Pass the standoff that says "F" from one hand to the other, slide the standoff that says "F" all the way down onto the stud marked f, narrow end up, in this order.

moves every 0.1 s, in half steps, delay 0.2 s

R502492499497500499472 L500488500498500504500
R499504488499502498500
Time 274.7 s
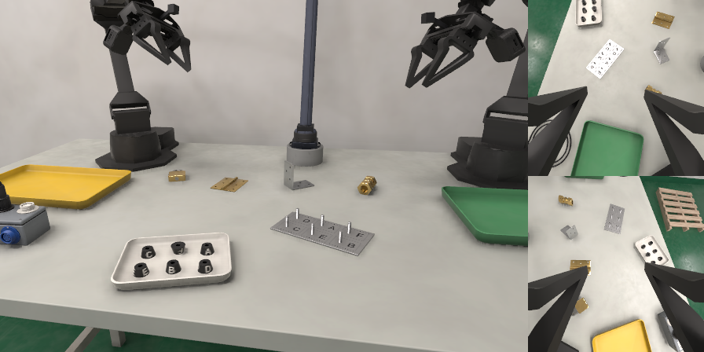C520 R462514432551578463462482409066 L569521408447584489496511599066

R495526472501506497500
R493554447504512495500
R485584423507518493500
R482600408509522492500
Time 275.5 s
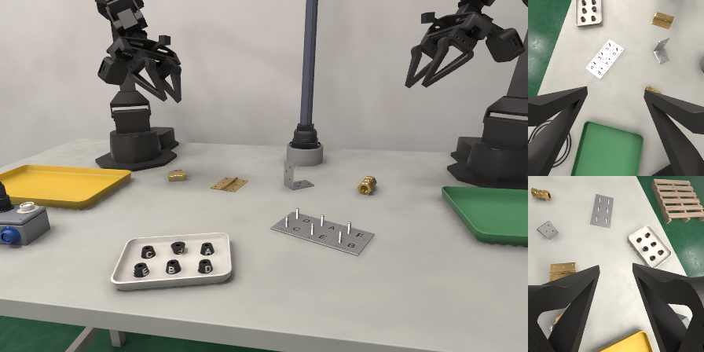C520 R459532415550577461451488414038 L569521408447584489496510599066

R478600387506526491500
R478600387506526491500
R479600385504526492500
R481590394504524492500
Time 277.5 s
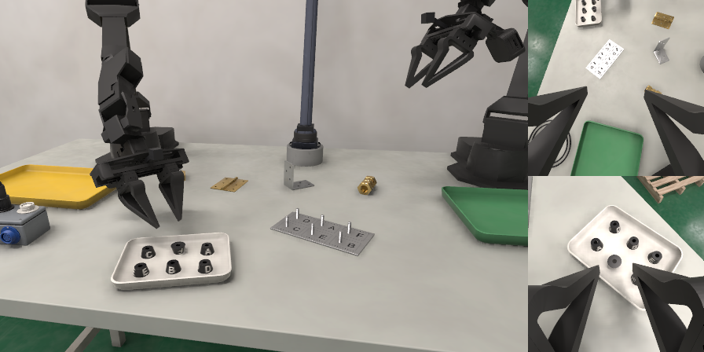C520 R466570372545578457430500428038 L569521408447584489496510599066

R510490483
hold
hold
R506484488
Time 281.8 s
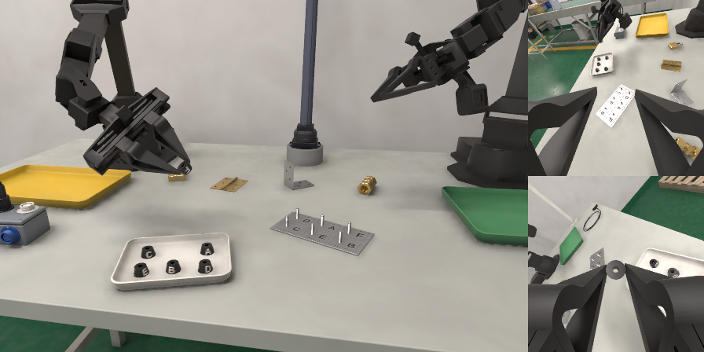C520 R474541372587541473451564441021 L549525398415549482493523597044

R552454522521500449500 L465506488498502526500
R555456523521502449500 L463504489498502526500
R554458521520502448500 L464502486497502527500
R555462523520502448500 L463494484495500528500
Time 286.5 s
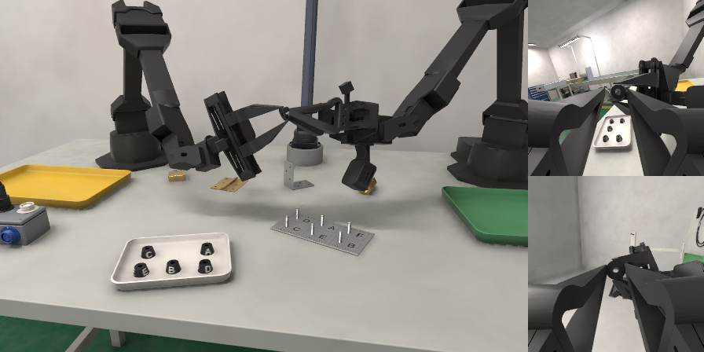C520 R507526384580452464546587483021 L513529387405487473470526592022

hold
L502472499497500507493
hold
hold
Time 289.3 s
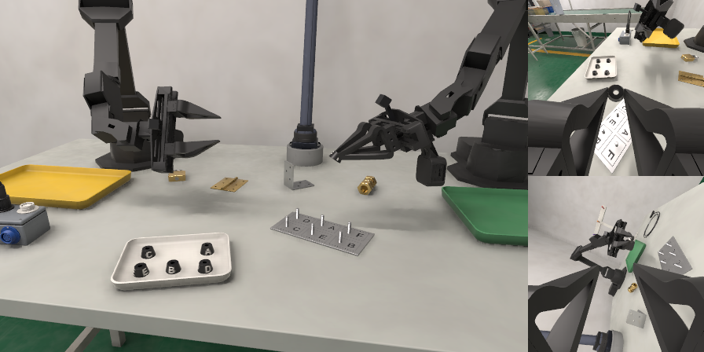C520 R479535400598495479495588454040 L535548385412547488490507599018

R469476519466498545500 L519538492505498455500
R484474509466496545500 L511550495507498454500
R494474502463496545500 L505562497506496452500
R498472497463496545500 L501560497506496452500
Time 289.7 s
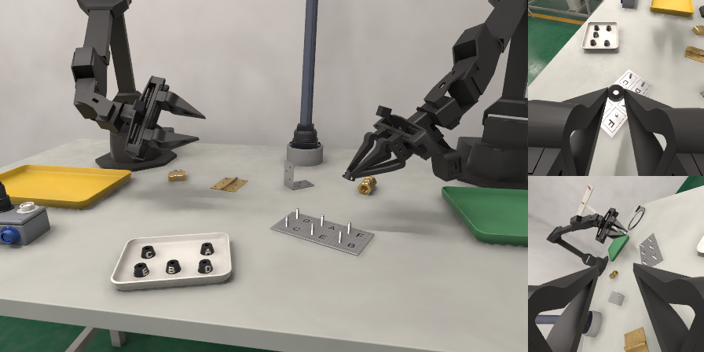C520 R473535404597516480475578442040 L539556384427568490488502599018

R499472496463496545500 L498548497503496459500
R501472494466498543500 L496534498500498468500
R501470494473498531500 L495516496
L495502496497500492500
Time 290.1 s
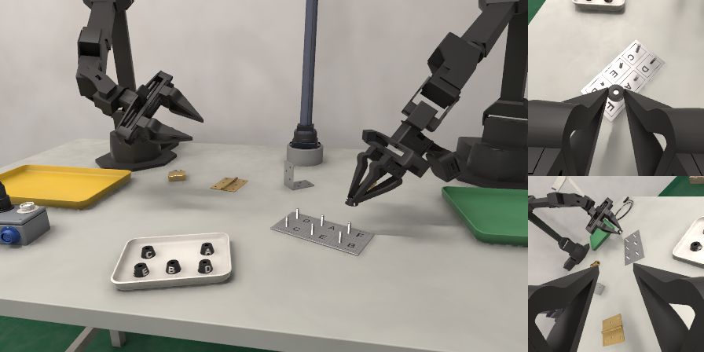C520 R472536403591536479460561431040 L540566385445583492485500599018

hold
L492490496
L492490496
L494498499499500506500
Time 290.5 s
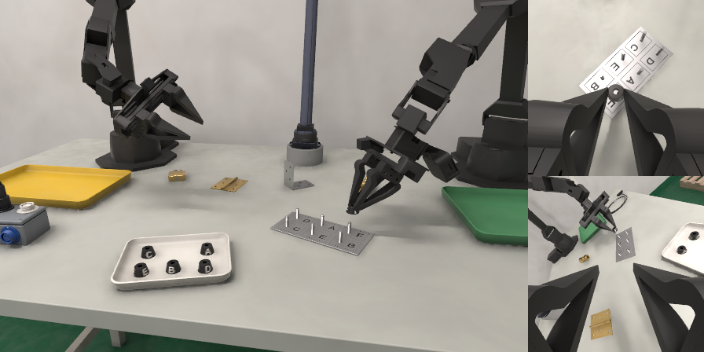C520 R472537403588543478456554428040 L540567385449586491485501599018

L497508499500500507500
L500514500501498509500
L502516499501498509500
L502512499
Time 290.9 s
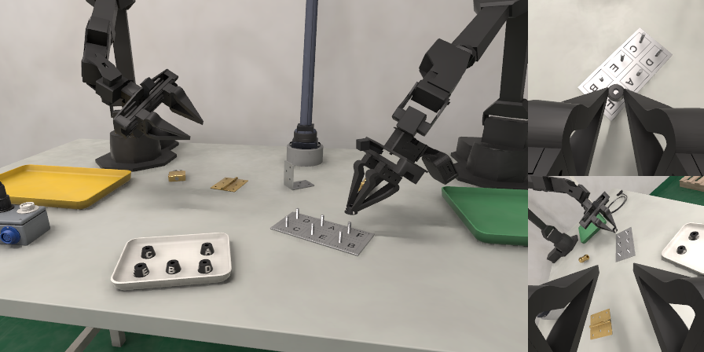C520 R472537403588543478456554428040 L540569385447585492485501599018

L500508500500498507500
L500506500
hold
L499500498499498503500
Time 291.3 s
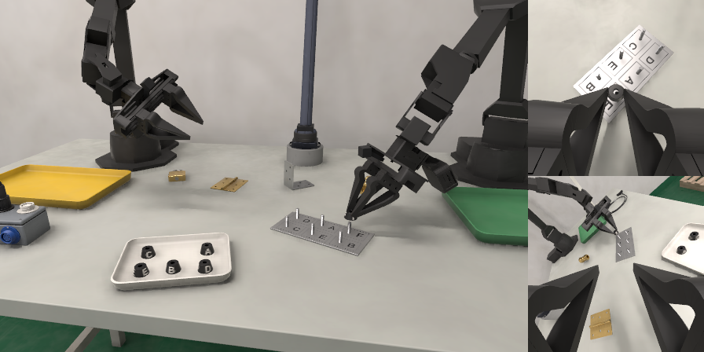C520 R472537403588543478456554428040 L540571385445583492485499599018

hold
hold
hold
L501498497
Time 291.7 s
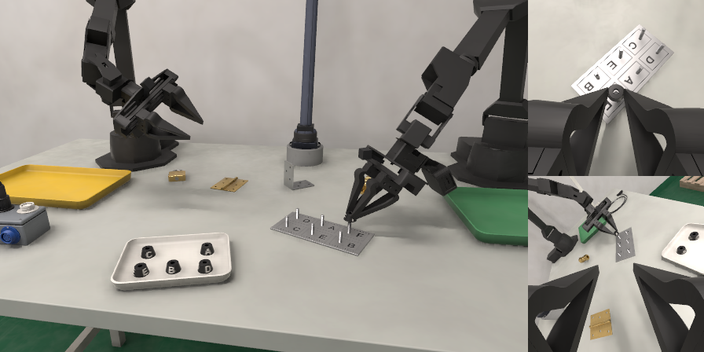C520 R472537403588543478456554428040 L540571385444583492484499599018

L501500497
L500502500
L498502501
L497502502
L497502502
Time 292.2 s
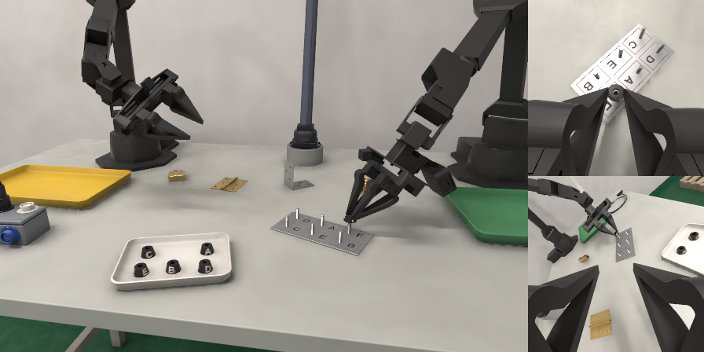C520 R472537403588543478456554428040 L540572385444583492484499599018

L497504502
L497506502
hold
hold
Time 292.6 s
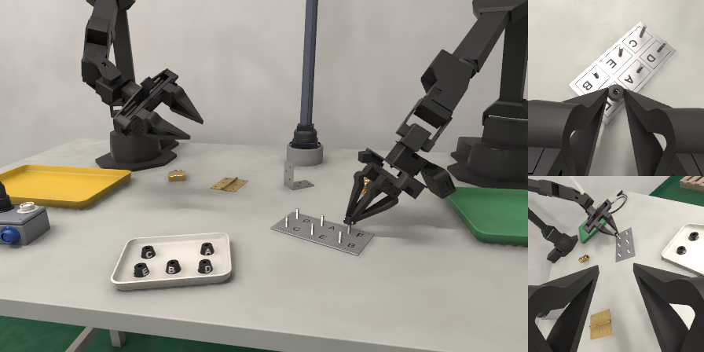C520 R472536403588543478456554428040 L540573386444582492484499599018

L498500501
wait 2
L498502501
L498506501
L498512501
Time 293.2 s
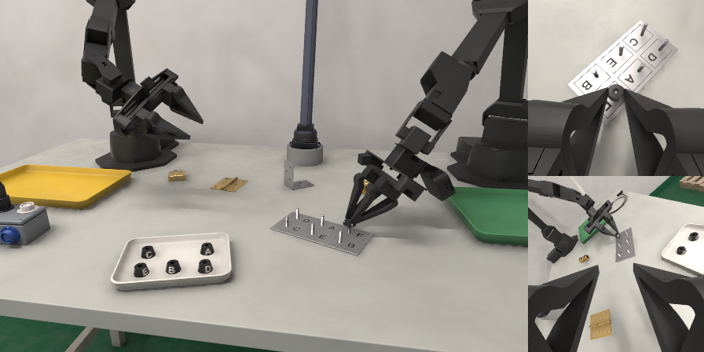C520 R472536403588543478456554428040 L540574386444582492484499599018

L498514501
L498516501
L498514501
L497512499
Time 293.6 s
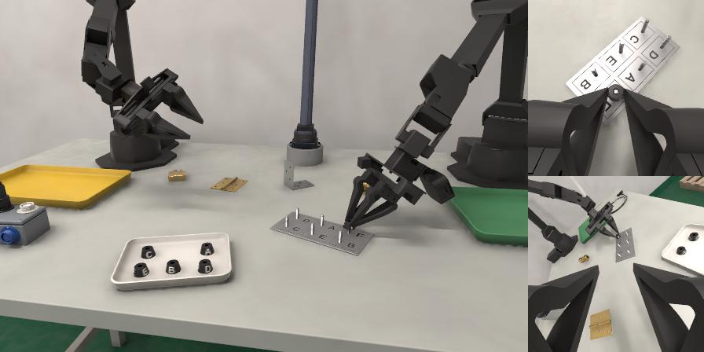C520 R472536403588543478456554428040 L540576386444583492484499599018

L497510499
hold
hold
hold
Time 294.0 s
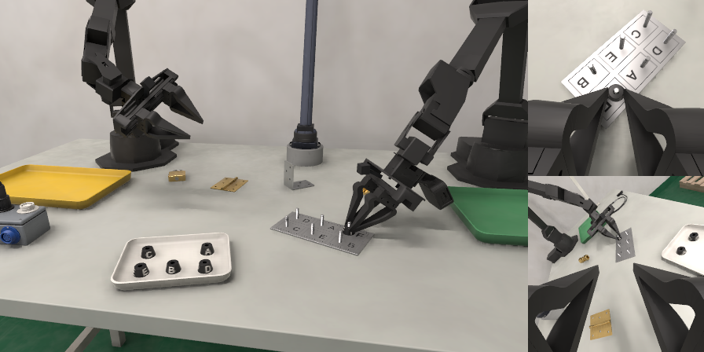C520 R472536403588543478456554428040 L540578386444582492484499599018

hold
L501504502500498500512
hold
hold
hold
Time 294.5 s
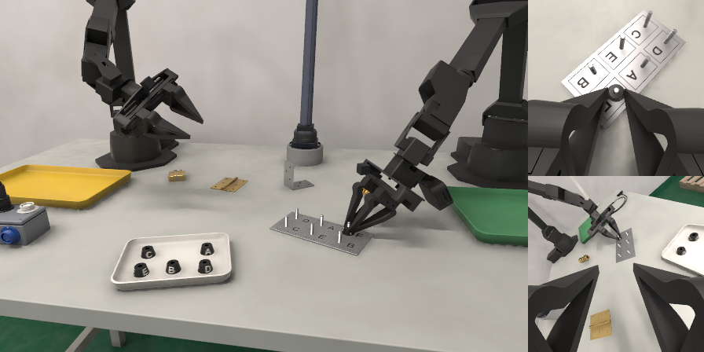C520 R472536403588543478456554428040 L540578385444582492484499599027

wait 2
L493468500498500504500
L489438495496500505500
L494400495493502507500
L502366492
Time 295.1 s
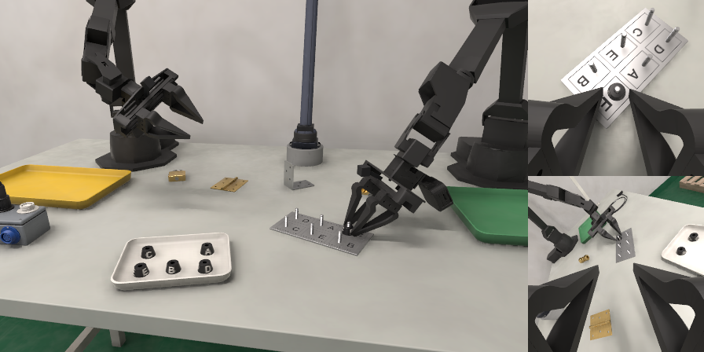C520 R472536403588543478456554428040 L540578385444582491483499599030

L524360496
L549378500491500508500
L571402507495500506500
L580418510
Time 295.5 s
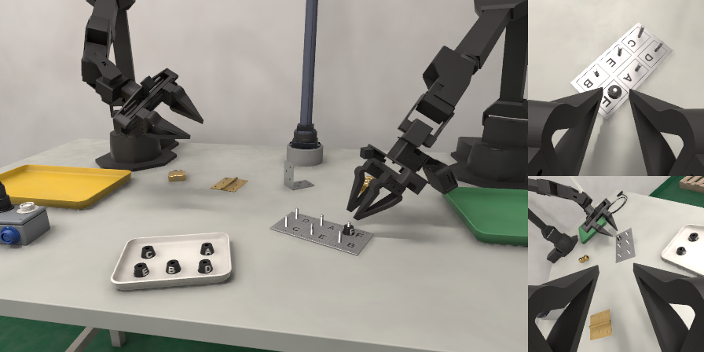C520 R472536403588543478456553428040 L542567386444582492484499599030

L574428509
L561438507
R502470499 L541450503
hold
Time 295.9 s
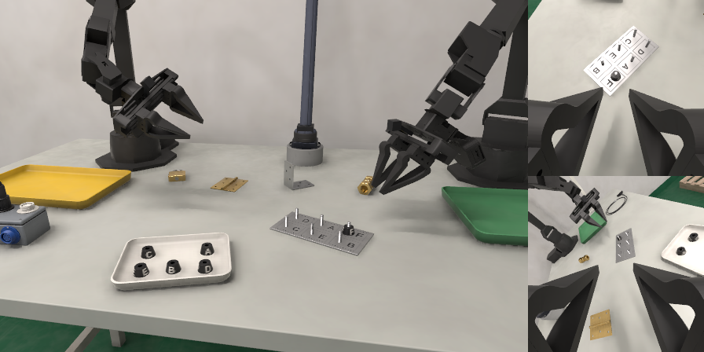C520 R472536403588543478456553428040 L553559388444582492484499599030

hold
hold
hold
hold
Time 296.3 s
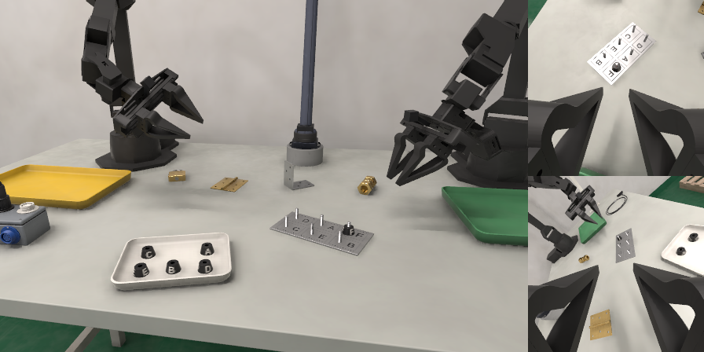C520 R472536403588543478456553428040 L557557388444582492484499599030

hold
hold
hold
hold
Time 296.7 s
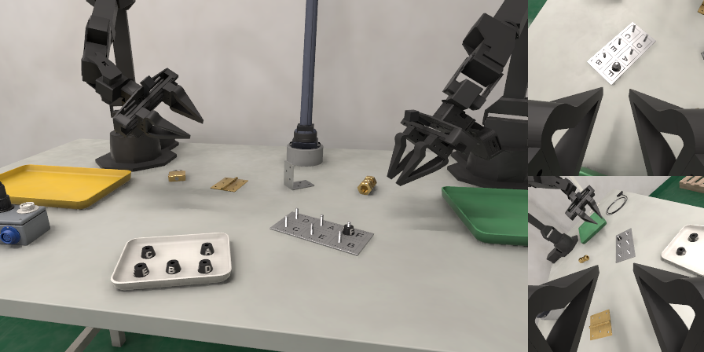C520 R472536403588543478456553428040 L557557388444582492484499599030

hold
hold
hold
hold
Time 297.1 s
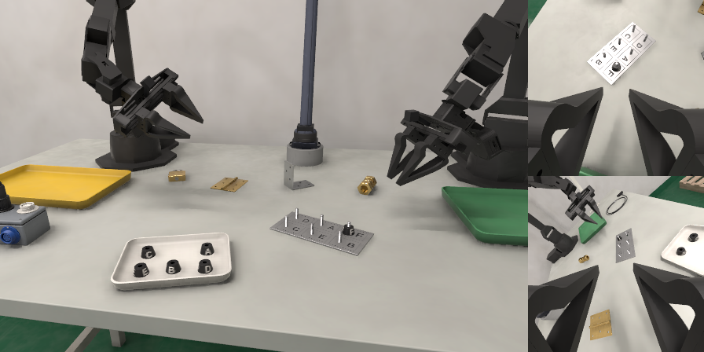C520 R472536403588543478456553428040 L557557388444582492484499599030

done
